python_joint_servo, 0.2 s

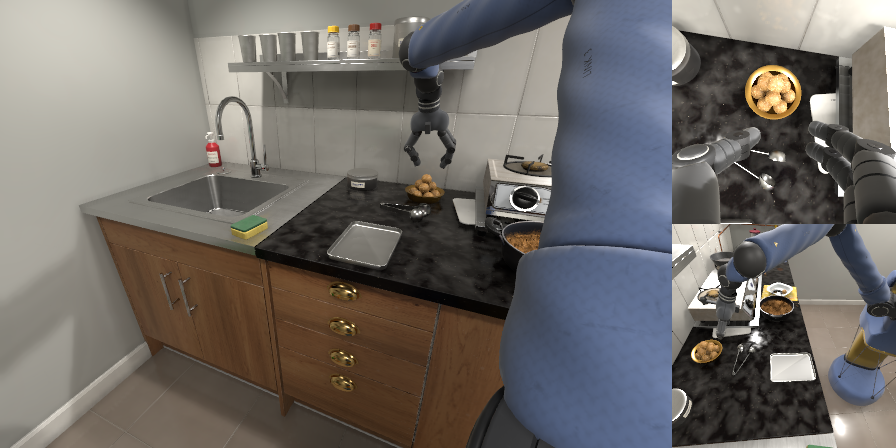R joints -16 137 -14 76 -63 30 -115, 622 -966 179, 5 -36 -93, -90 -42 11, 61, tips 0 -42 177, 15 41 178, -15 41 178. Torso joints 415. Base. Head -43 26. Camera 120 -70 422, 66 -61 -44, -68 -73 0
arm.servo_j([-0.274, 2.392, -0.244, 1.324, -1.095, 0.530, -2.013])
arm.gripper.move(0.061)
arm.move_thumb(0.000, -0.042, 0.177)
arm.move_index(0.015, 0.041, 0.178)
arm.move_middle(-0.015, 0.041, 0.178)
torso.move(0.415)
base.move(0.000, 0.000, 0.000)
head.move(-0.751, 0.449)

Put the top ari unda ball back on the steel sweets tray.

arm.servo_j([-0.344, 2.377, -0.243, 1.235, -1.045, 0.561, -2.082])
arm.gripper.move(0.054)
arm.move_thumb(0.000, -0.040, 0.177)
arm.move_index(0.015, 0.039, 0.178)
arm.move_middle(-0.015, 0.039, 0.178)
head.move(-0.749, 0.451)
